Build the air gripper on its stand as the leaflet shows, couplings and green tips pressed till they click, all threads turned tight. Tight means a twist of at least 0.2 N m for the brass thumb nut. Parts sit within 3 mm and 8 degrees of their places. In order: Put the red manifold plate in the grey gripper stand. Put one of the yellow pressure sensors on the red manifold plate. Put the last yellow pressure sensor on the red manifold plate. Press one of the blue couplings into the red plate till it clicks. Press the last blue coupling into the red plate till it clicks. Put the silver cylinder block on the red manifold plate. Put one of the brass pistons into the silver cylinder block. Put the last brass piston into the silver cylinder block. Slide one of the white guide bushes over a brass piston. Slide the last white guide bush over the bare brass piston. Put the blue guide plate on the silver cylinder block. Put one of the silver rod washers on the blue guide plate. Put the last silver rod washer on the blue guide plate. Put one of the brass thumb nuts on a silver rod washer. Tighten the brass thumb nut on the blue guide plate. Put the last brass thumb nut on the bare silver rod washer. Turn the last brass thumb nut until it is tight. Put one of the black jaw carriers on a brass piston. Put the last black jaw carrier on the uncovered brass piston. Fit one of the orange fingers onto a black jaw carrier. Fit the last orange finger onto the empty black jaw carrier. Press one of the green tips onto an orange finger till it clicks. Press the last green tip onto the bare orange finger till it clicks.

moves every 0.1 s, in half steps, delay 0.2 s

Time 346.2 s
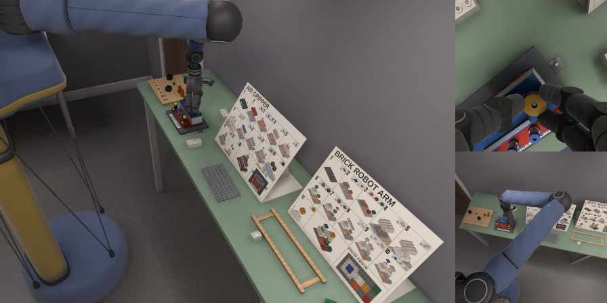C540 R467724593499600500456499410014t500482676i515518678m485518678e492589501

R497496500498596499500
R497496498498594499500e499516492
R497494498501594498500
R497494498501596498500
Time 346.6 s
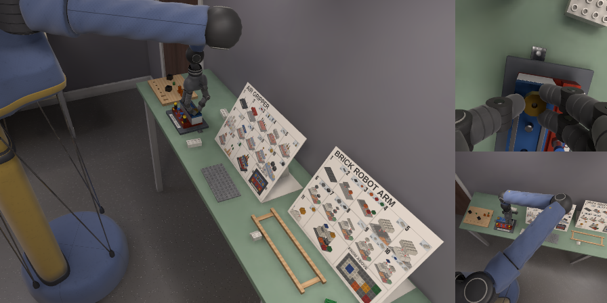C540 R468724593500600499407499463014t500482676i515518678m485518678e491592499

R497494498500596500500e498514493
R496496499500596500500
R496496499500596500500
R494494498500594500500e499510489
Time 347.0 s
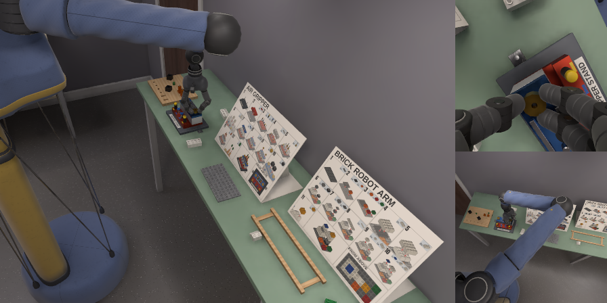C540 R468724592500600500406500534014t500482676i515518678m485518678e491595497

R494494498500596500500
R494494501500596500500
R494494501500596500500
R494494501500596500500e498514493
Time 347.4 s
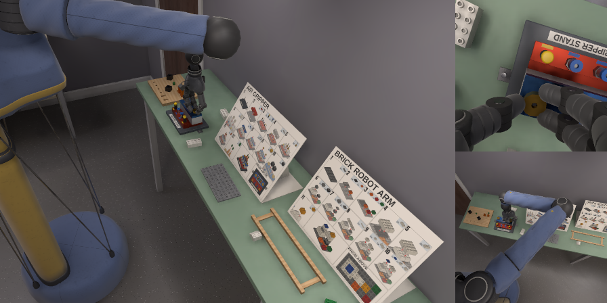C540 R467724592500600500453500588014t500482676i515518678m485518678e491599495

R494494501500596500500
R494494501500594500500e498512493
R494494501500594500500
R494494501500596500500e498512493
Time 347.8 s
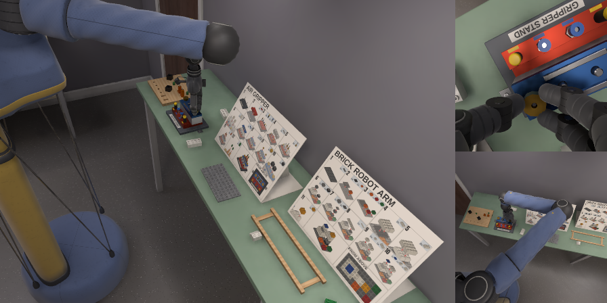C540 R467724592500600500524500597014t500482676i515517678m485518678e490602494

R494494501500596500500
R496494502500576500500
R496494502500540500500
Re500498500
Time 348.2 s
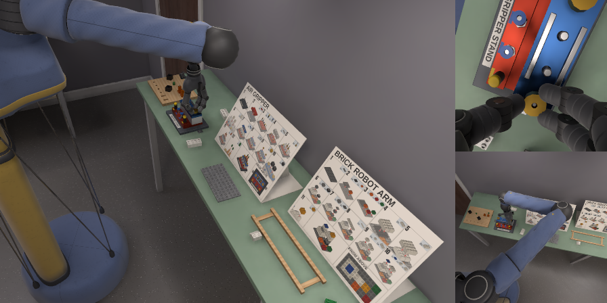C540 R466724592499600500581501558014t500482676i515518678m485518678e490605494

hold
hold
Rt500508497i500494498m500494498
Rt500501500i500499500m500499500
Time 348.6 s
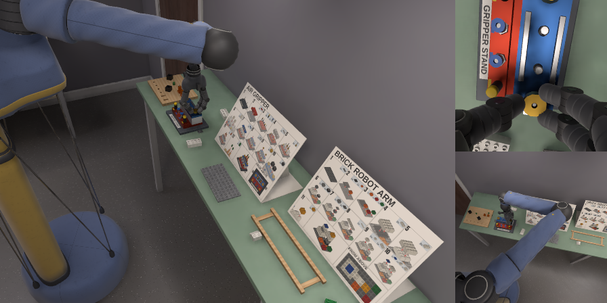C540 R466724592499600500587501550014t500482676i515518678m485518678e490604494

Rt500499500i500501500m500501500
Rt500497500i500503500m500502500
Rt500496499i500504499m500503499
Ri500504499m500504499
Rt500497500i500503500
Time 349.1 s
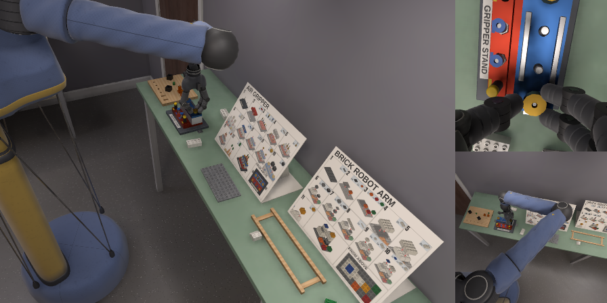C540 R466723592499600500587501550020t500479676i515521678m485521678e490604494

Rm500503500
R498496499501482498500m500501500
R500490497501444498500t500499500
R498488496500416500500t500499500e502482501
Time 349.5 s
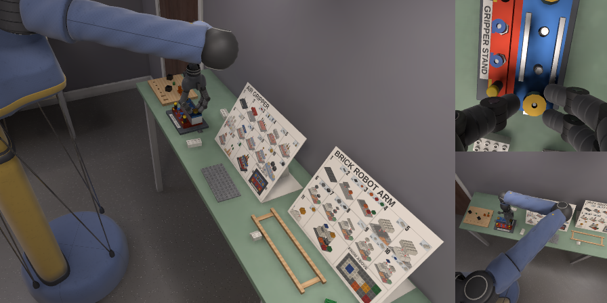C540 R466723592500600500584500554025t500476676i515524678m485524678e490604494

R498490499498406499500t500499500
R500492500498404499500
R500494500500404500500e501488498
R500496500500404500500
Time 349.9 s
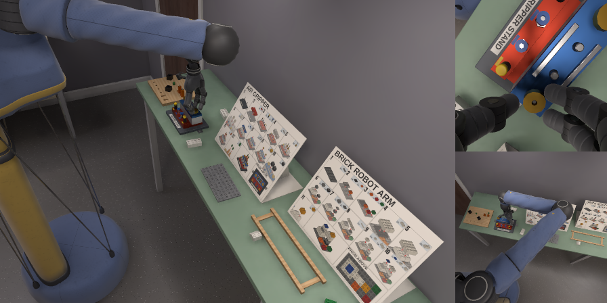C540 R466722592500600500531500595026t500475676i515524678m485524678e490601494

R500498500500406500500
R500496500500404500500t500499500e501488506
R500496500500404500500
R499496502500406500500
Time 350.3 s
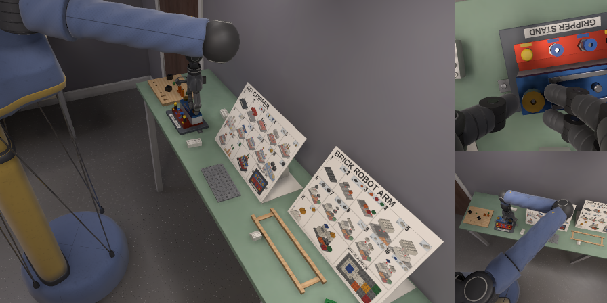C540 R467721592500600500459500591027t500475676i515524678m485524678e491597495

R499498504500404500500e502484507
R499498504500404500500
R498496503498404499500
R496496502501404498500
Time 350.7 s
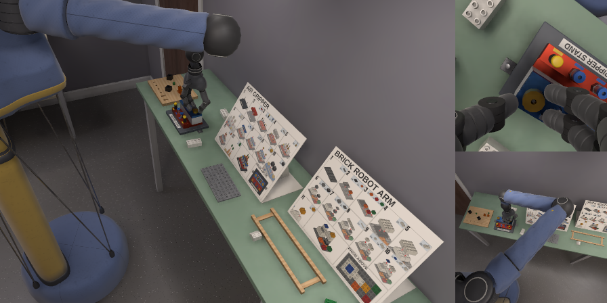C540 R468721593499600500409499541027t500474676i515524678m485524678e491594496

R496496505501406498500e502484504
R496496502500406500500
R495496503500404500500
R496498502500404500500e500490510
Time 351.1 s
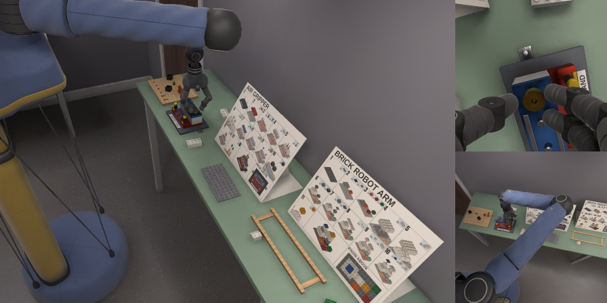C540 R467721593500600500405500469027t500474676i515524678m485524678e492591498

R496498502498406499500
R495496503500406500500e501484508
R494498501500404500500
R494496501501404498500
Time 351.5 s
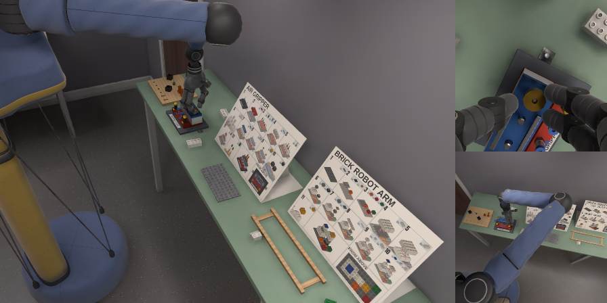C540 R467722594500600499450499414027t500474676i515524678m485524678e492588501

R493498499500406500500e501486506
R493496499500406500500
R494496501500406500500
R494496498500404500500e501484506
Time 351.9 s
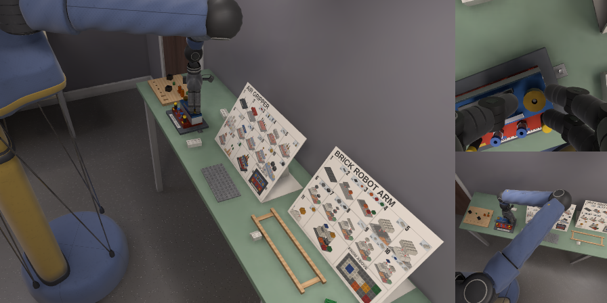C540 R466722594500600500520500402027t500474676i515524678m485524678e492584503

R494498498500404500500
R494498498500404500500
R495502496500404500500e499486507
R497504498500404500500
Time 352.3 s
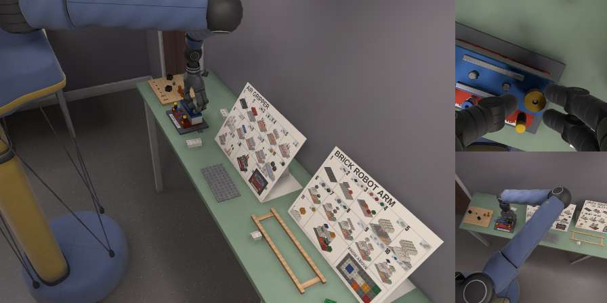C540 R466722593500600500581500441027t500474676i515524678m485524678e492581504

R497506498500410500500
R497504498500442500500
R497500498500480500500
hold
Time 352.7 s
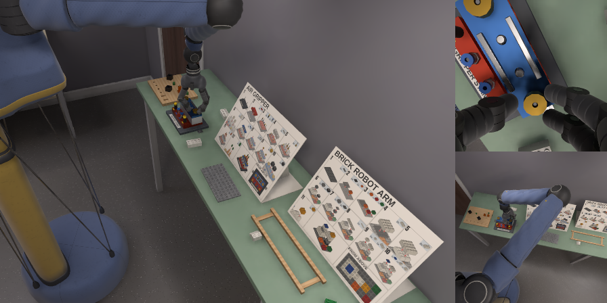C540 R466723593500600500600500498027t500474676i515524678m485524678e492578506

hold
Rt500503500i500497500m500498500
Rt500504500i500495500m500496500
Rt500504500
Rt500504500i500500499m500496500
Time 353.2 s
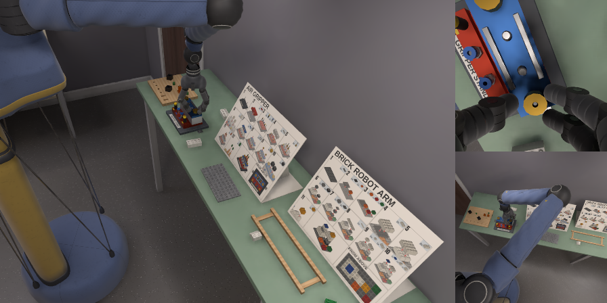C540 R466723593500600500600500500024t500476676i515522678m485523678e492578506

Rt500504500i500501499m500501500
Rt500504500m500501500
Rt500501500i500499500m500499500
Rt500505498i500494499m500493498
Rt500510496i500489497m500489497
Rt500513494i500488496m500488496
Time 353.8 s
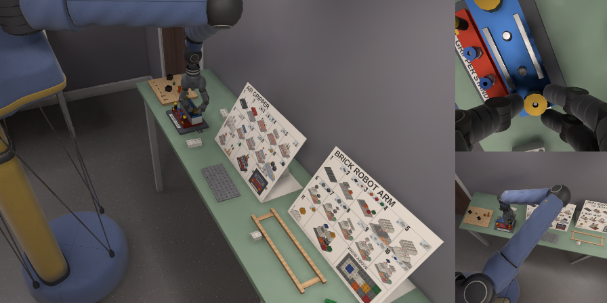C540 R466723593500600500600500499017t500481676i515521678m485521678e492578506

R497498500500504500500m500488496
R496496502500536500500t500513495e500504500
R498496503500574500500
R498498503500592500500
R498496503500596500500
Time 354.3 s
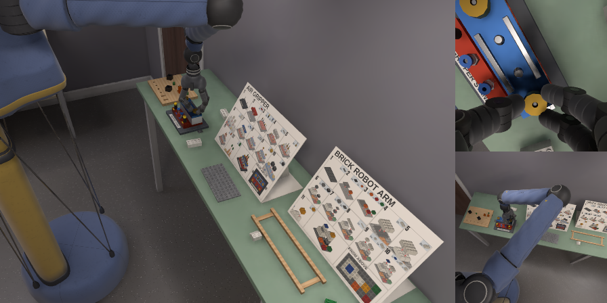C540 R466723593499600500596500472016t500482676i515520677m485520678e492579506

R499496502500596500500e502520491
R499496502500596500500
R499496502498596499500
R499496502498596499500e500520490
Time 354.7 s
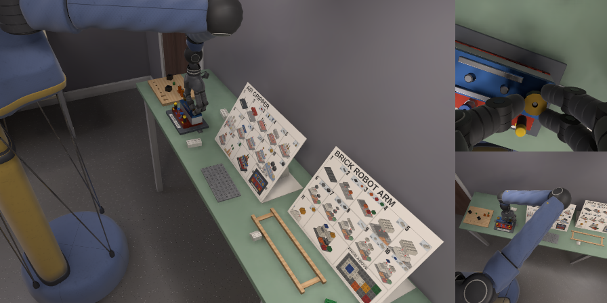C540 R466723593499600500553500415016t500482676i515520677m485520678e492584503

R500496500500594500500
R498496499501596498500e499516489
R498496499501596498500
R498496499500594500500
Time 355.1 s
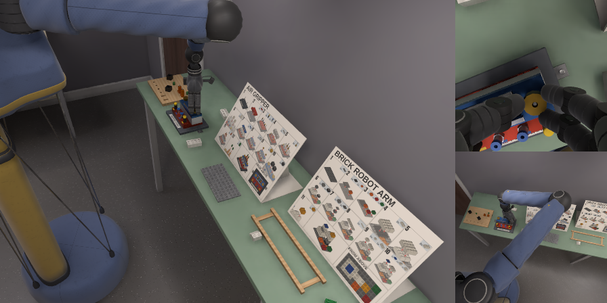C540 R467723594500600500482500402016t500482676i515520677m485519677e492588501

R498496499500594500500e499514492
R498496499500596500500
R497496498500598500500
R497496498499594502500e499516489
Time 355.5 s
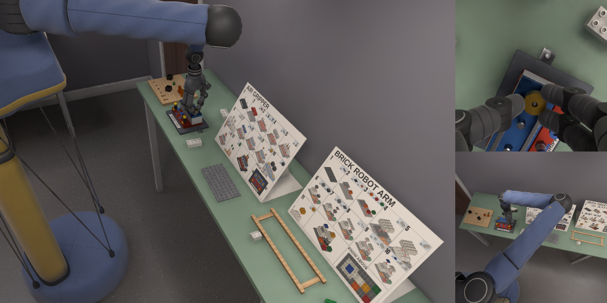C540 R468723593500600500421500439016t500482676i515520677m485519677e492591499

R497496498499596502500
R495496496500596500500
R495496496500594500500e498514493
R494496498500596500500
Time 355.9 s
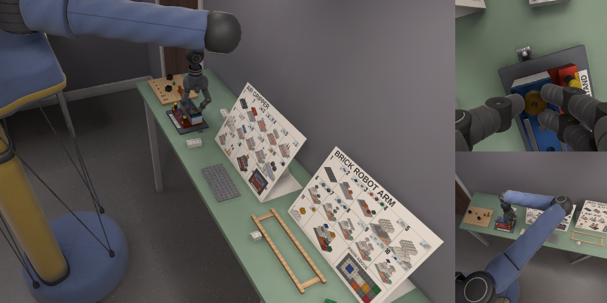C540 R468723593500600500400500507016t500481676i515520677m485519677e491595497

R494496498500596500500
R494496498500596500500e498514493
R493496499499594502500
R493496499499596502500
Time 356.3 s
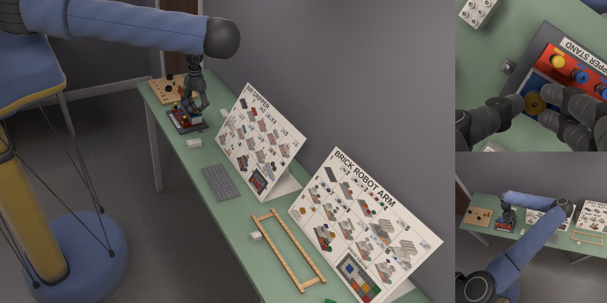C540 R468723592500600500431500572015t500481676i515519677m485519677e491598495

R493496499500596500500e497516490
R493496499500596500500
R493496499500594500500e498512493
R493496502500596500500
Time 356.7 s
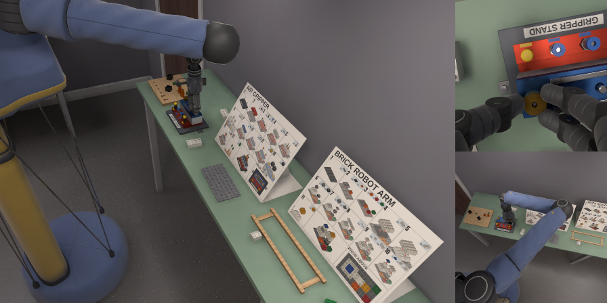C540 R467724592500600500497500600015t500481676i515519677m485519677e490601494

R493496502500596500500
R493496502501596498500e498512493
R493496502501594498500
R495496503500576500500
